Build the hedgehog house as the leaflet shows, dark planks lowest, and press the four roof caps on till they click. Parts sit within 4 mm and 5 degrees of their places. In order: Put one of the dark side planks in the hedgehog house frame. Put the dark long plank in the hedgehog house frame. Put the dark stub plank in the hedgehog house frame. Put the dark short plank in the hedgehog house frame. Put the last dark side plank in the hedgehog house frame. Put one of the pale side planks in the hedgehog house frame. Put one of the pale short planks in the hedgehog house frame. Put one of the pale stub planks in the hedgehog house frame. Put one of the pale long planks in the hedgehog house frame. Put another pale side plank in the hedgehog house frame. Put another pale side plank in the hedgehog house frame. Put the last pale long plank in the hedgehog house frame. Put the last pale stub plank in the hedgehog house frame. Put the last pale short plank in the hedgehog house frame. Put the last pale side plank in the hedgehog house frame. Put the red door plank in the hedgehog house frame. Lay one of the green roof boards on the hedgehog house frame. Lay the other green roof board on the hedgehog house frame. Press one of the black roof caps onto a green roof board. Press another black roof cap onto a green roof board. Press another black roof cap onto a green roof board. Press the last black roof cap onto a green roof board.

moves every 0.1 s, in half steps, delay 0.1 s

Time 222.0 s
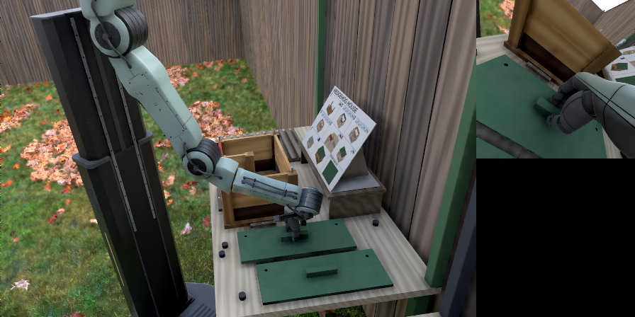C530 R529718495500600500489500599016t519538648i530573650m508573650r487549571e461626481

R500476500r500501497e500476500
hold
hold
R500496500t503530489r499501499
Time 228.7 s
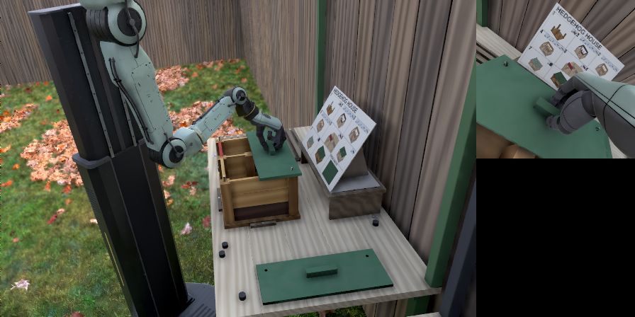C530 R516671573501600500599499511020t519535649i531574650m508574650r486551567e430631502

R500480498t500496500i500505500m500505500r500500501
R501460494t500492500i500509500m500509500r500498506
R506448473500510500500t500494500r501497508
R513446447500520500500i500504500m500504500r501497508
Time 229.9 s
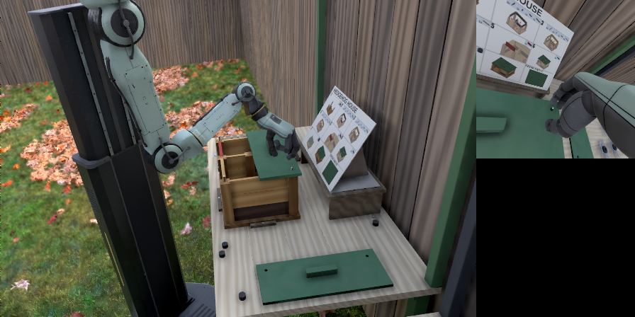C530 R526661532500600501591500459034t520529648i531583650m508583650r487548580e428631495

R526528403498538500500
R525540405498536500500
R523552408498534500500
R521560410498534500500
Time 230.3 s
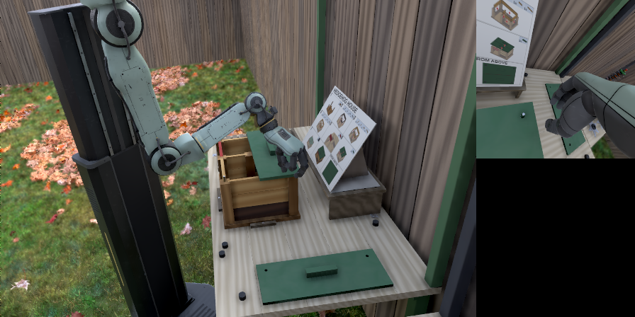C530 R531667513500600501578500438034t520529648i531583650m508583650r487548580e429631494

R520562412498534500500
R522564414498534500500
R524564414498534500500
R522562414498532500500
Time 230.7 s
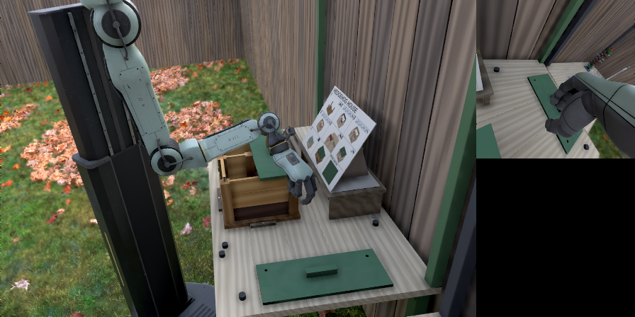C530 R536682491499600501557501418034t520529648i531583650m508583650r487548580e433631493

R522562414498532498500
R522564412498534498500
R522562412498534500500
R522562416498532500500
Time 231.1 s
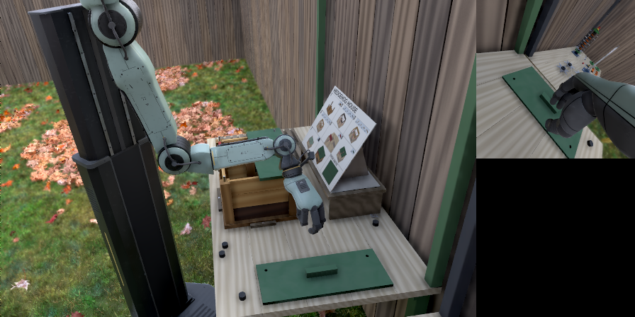C530 R541695474500600501537501407034t520529648i531583650m508583650r487548580e440630492

R519564424498528500500
R515564433498526500500
R513562451498518498500
R508560475498510498500
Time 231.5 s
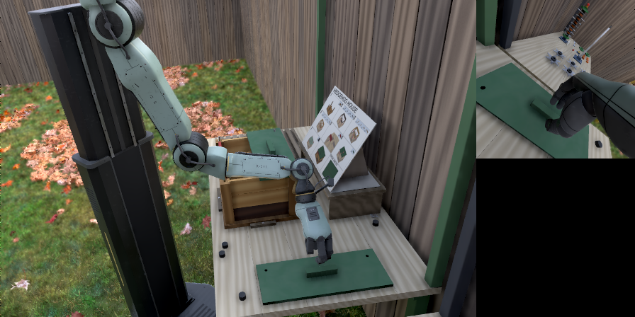C530 R545709457499600501515501401034t520529648i531583650m508583650r487548580e454626489

R501552490
R500538498
R500522500
hold
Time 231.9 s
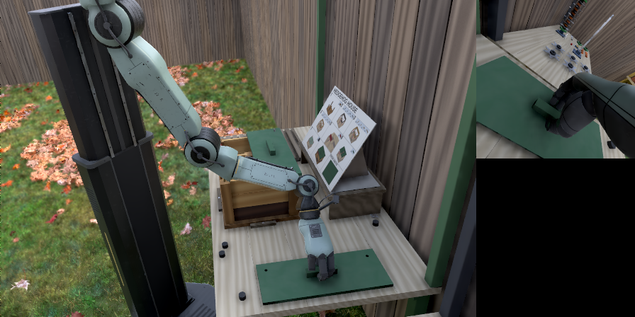C530 R546720454500600500511500401034t520529648i531583650m508583650r487548580e462622488

hold
R498502500i500499500m500499500
Rt500504500i500495500m500496500
Ri500495500m500495500
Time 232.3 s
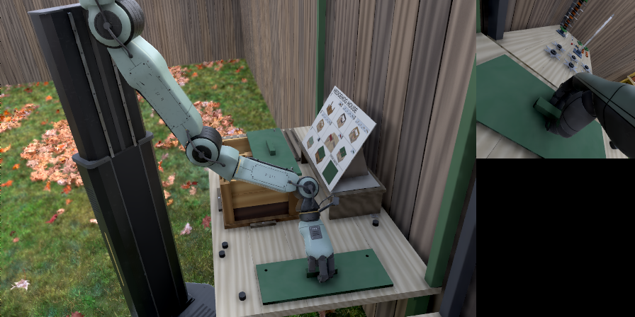C530 R546721454500600500511500401034t520529648i531582650m508583650r487548580e463622488

Rt500504500i500494500m500495500
Rt500504500i500494500m500495500
R500500500i500494500m500495500
Rt499504500i500494500m500495500
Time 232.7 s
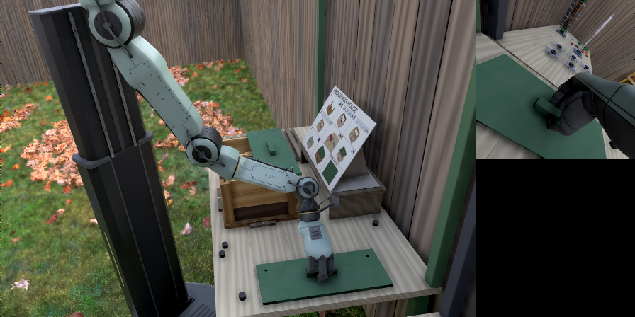C530 R546721454500600500511500401023t520534648i531576650m508577650r487548580e463622488

Rt499504500i500500499m500499500
Rt500505499i499496499m500498499
Rt502516495i498491497m499493497r500501497
Rt503526491i498485495m499487494r500500496
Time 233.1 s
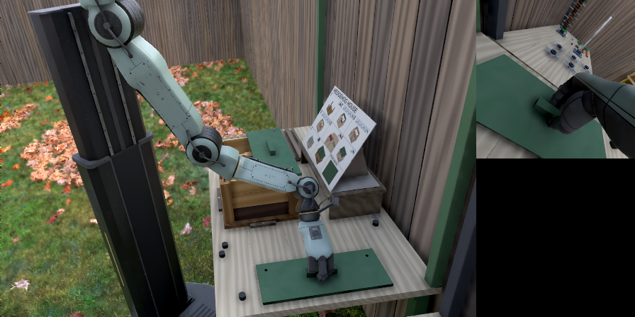C530 R546721454500600500511500401018t520537649i531573650m508574650r487548579e463622488

R500498500t503528489i498484494m499486493
R500486502t503529489i497483494m499486493r500500497
R499470504m499486494r500500497
R497452508500498500500r500500497
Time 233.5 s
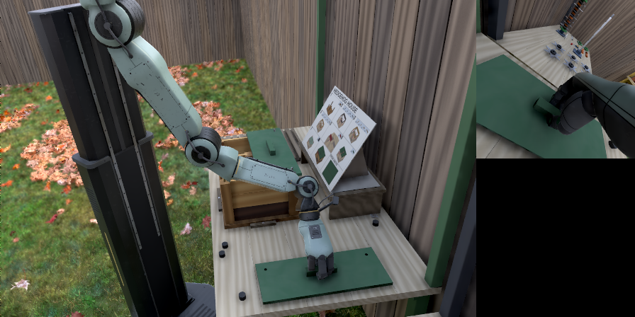C530 R545719454500600500511500401016t519538648i530572650m508573649r487549574e461623488

R492438513500494500500i498483494r500500497
R485432522500490500500r500501497
R481432532500488500500
R479432537500486500500r500501497
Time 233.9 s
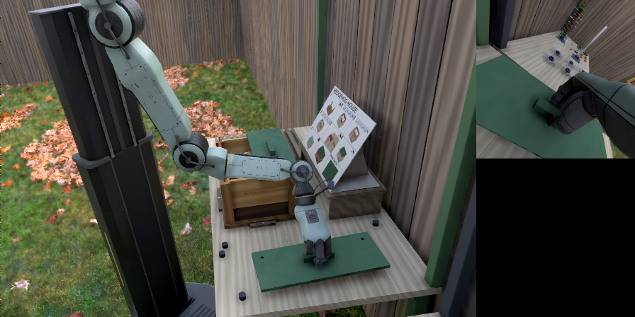C530 R542704459500600500518500402016t519537648i531572650m508573650r487549571e449627490

R476426543502482500500
R471420547502480502500
R469414550500480500500r499502498
R468410554500480500500
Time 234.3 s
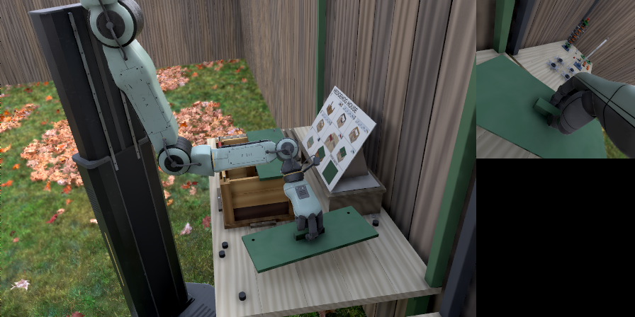C530 R536687469500600500532500405016t519537648i531572650m508573650r487550568e436630491

R470412554500480502500
R470414556502478502500
R465420562502474500500
R460428569500472500500
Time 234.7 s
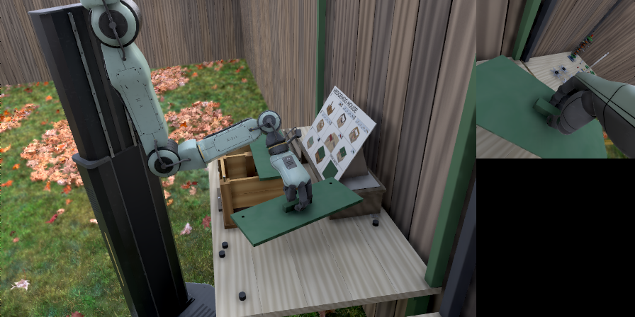C530 R530670480500600500546500411016t519537648i531572650m508573650r486552567e430631492

R453442576500470502500
R450456584502468502500
R449470590502466500500
R449480592502464500500
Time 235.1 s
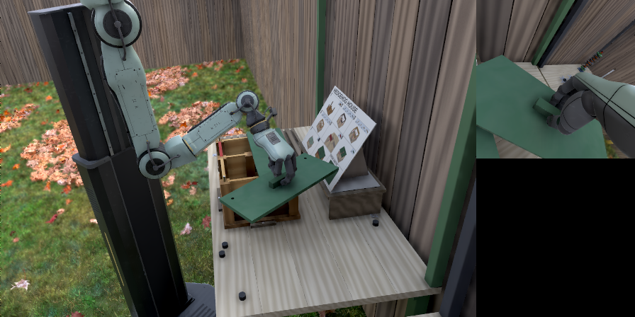C530 R519658498500600499565499424016t519537648i531572650m508573650r486552567e422632491

R447486592502462502500
R447490594502462502500
R447494594502464502500
R447498594502464500500
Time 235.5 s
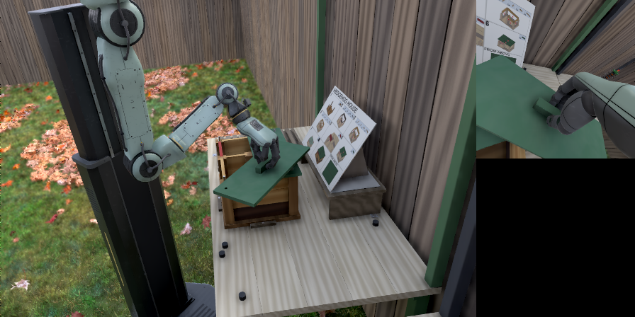C530 R505656521500600499586499449016t519537648i531572650m508573650r486552567e414632486

R447500594502462500500
R444500595502462502500t505529489
R444498595502464502500
R446500596504464503500
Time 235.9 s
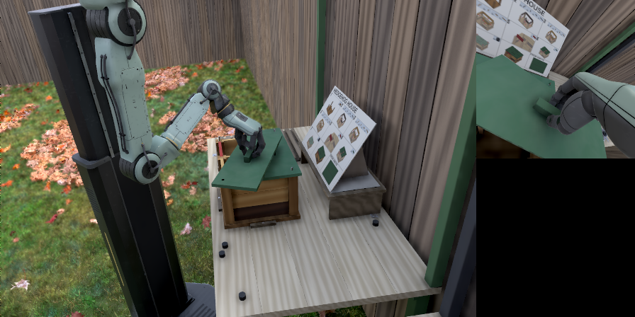C530 R493656542501600498597499474016t520537648i531572650m508573650r486552567e414631483

R446506596504462503500
R449512592502464500500
R455520581502468500500
R460526567502474502500
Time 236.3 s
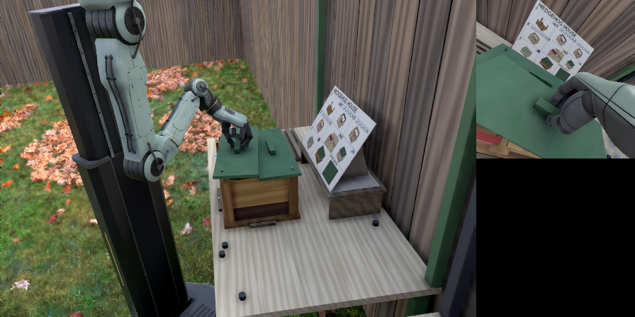C530 R482658561501600499600499501016t520537648i531572650m508573650r486552567e417632484

R471526549502482502500
R483520532502488500500
R494510517
hold
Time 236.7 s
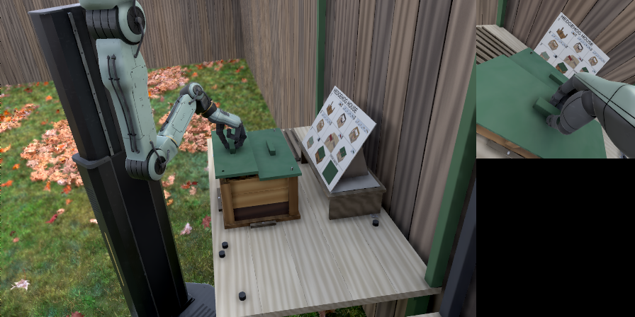C530 R477663568501600499599499511016t520537648i531572650m508573650r486552567e417632485

hold
hold
R500500498502500500500
R500504498502500498500
R500508498503500496500
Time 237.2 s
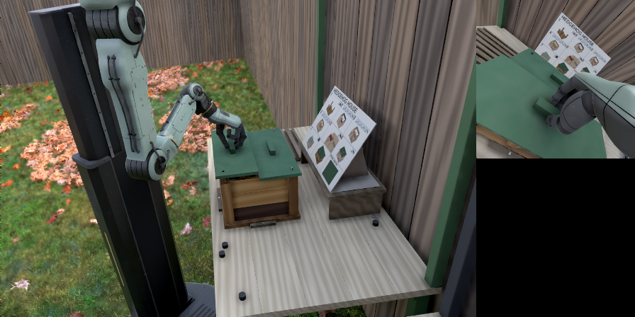C530 R478664569501600500599499511016t520537648i531572650m508573650r486552567e417632484

R500508500
R500508500
R500508500
R500510500
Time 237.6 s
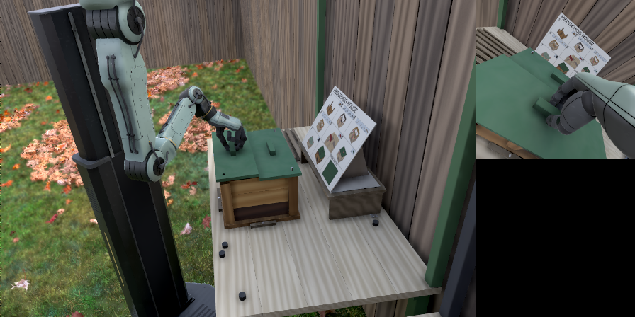C530 R478666569502600501599498511016t520537648i531572650m508573650r486552567e417631483

R500508500
R500508500
R500508500
R500508500
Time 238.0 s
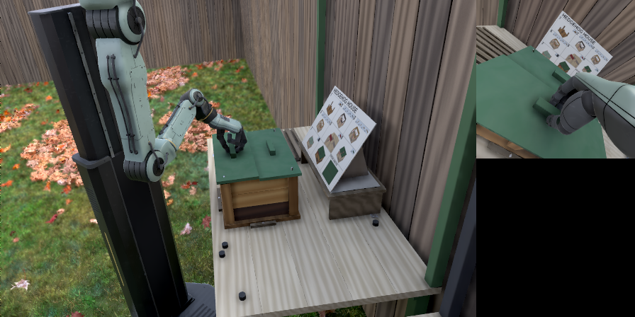C530 R478669569502600501599498511016t520537648i531572650m508573650r486552567e417631482

R500508498
R500506498
R500502500
hold
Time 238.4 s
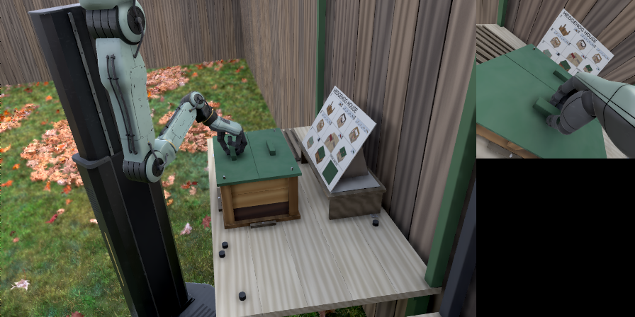C530 R478670569502600501599498511016t520537648i531572650m508573650r486552567e416631482

hold
R500502500t503519494i498489496m499491496
Rt501505499i499497499m500498499
R498500500t500499500i500501500m500501500
hold
Rt500499500i500501500
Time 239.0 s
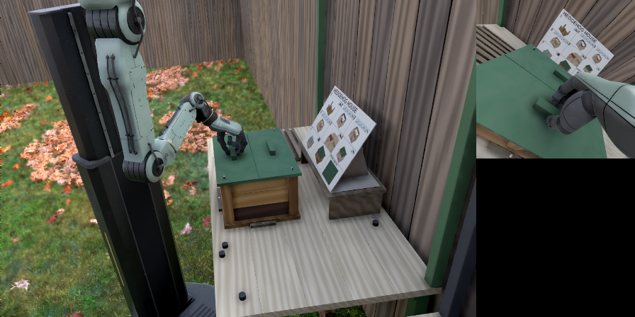C530 R478670569502600501599498511019t520536649i531574651m509574650r486552567e416631482

R500498500m500501500
R500480500t500497500i500503500m500504500
R499460494500502500500t500493499i500509499m500508499r500498504
R494448471500506500500t500495500i499507499m500506500r501497507
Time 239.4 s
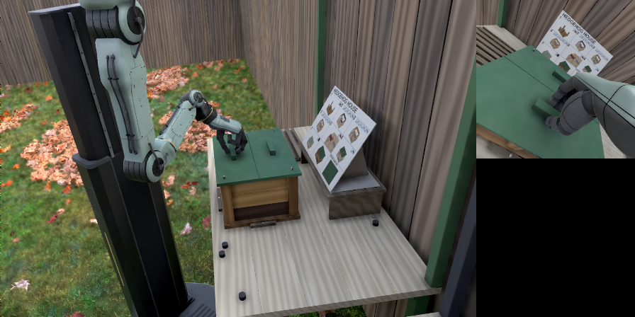C530 R478667568502600501599498511024t520534649i531576651m509577650r486552567e417631482

R490448444500510500500t500498500i499504500r501497508
R487468417498516502500r500499507
R484492399498520502500t500501500i500499500r500500505
R481506390500522502500m500499500r500500504
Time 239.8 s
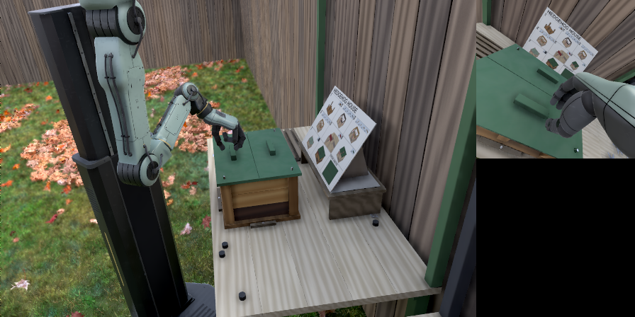C530 R475659554502600501600498501033t520530648i530582650m509582650r486548577e414631476

R481510390500522502500
R483512393498520500500
R483514393498520500500
R482518395498522502500
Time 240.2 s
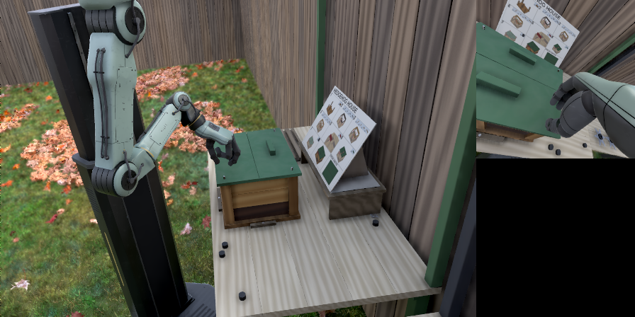C530 R471661530501600501599499485031t520530648i531581650m509581650r487548580e404625457

R482526399498520502500
R484550413500518500500
R488574430500514500500
R491590446498510500500
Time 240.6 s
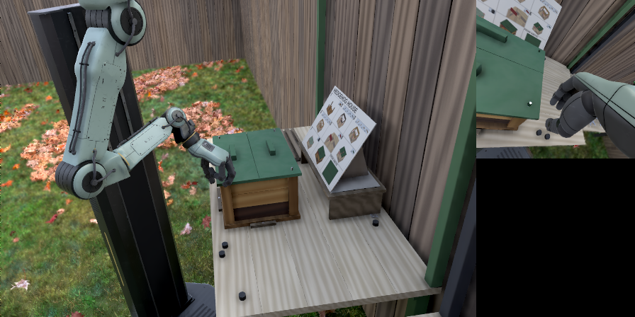C530 R467670509500600501596500471031t520530648i531581650m509581650r487548580e388615445

R494598459498508500500
R495602463500508500500
R495600463500508500500
R493598463500506498500
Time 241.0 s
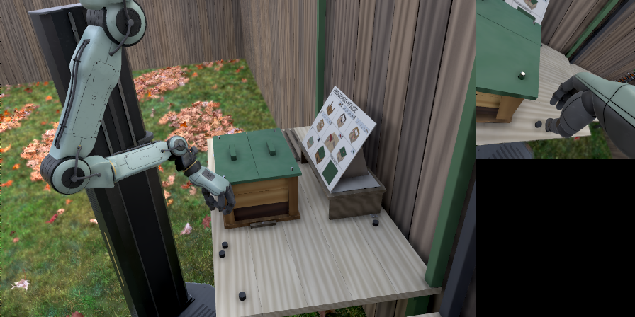C530 R466692499499600500593501464031t520530648i531581650m509581650r487548580e377612447

R492594467500506498500
R496578473500506500500
R499554480500504500500
R500528488
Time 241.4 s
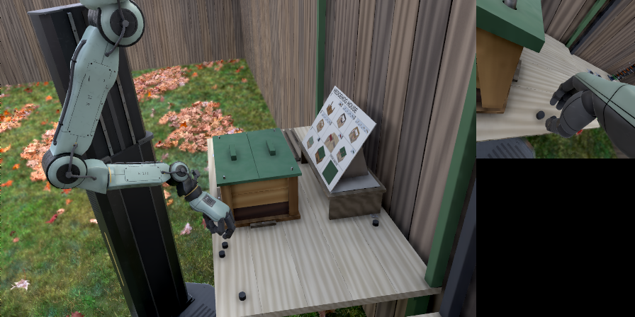C530 R464711493499600501592501460031t520530648i531581650m509581650r487548580e372614457

hold
R500500500
hold
hold
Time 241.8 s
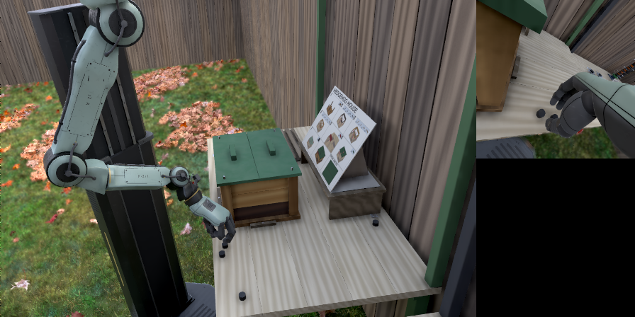C530 R464713492500600501592501460031t520530648i531581650m509581650r487548580e371614460

R507516507
R512532514
R514540514
R509540509
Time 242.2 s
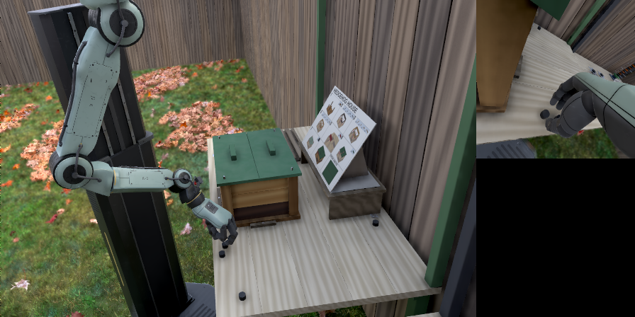C530 R466719494500600500592501460031t520530648i531581650m509581650r487548580e376617461

R505534505
R500524500
R500512500
hold
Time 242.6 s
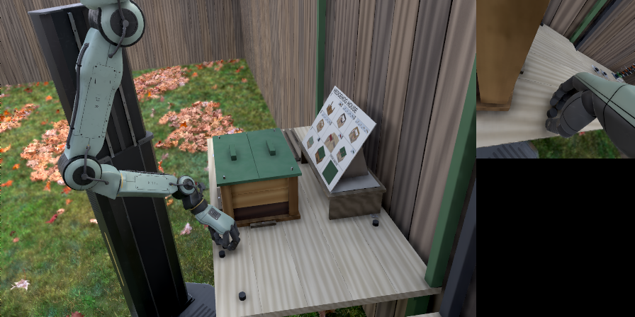C530 R467725494500600501592501460031t520530648i531581650m509581650r487548580e379619462

R500500500
R500500500498500500500
hold
hold
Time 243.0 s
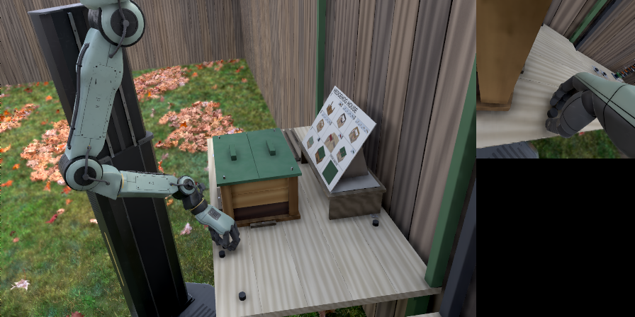C530 R467725495500600500592500460031t520530648i531581650m509581650r487548580e379619461

Ri500499500m500498500
R500502500t500504500i500495500m500495500
Rm500495500
Ri500495500m500494500
Rt500503500i500495500m500494500
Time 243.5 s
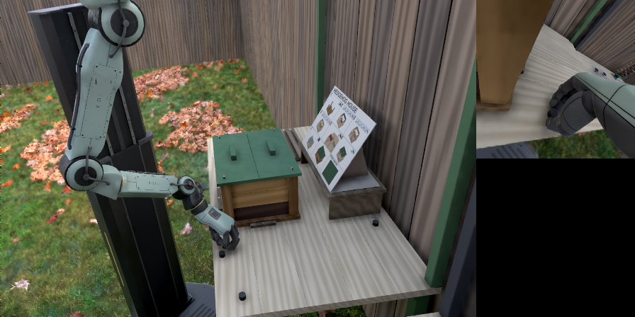C530 R467725495500600500592500460024t520534648i531577650m509576650r487548580e380619462

Rt499503500i500495500m500494500
Rt499504500i500495500m500494500
R498502500t500499501i500494500m500499500
Rt500499500i500494500
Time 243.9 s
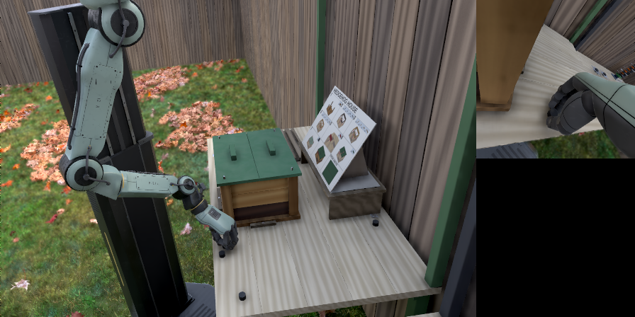C530 R467725495500600500592500460016t520535649i531572650m509570651r487548580e380619462

R498498500i500494500
R498480500t500506499i500498499m499496499
R499456504t501513497i499498498m499494498r500500497
R503430510r500500496
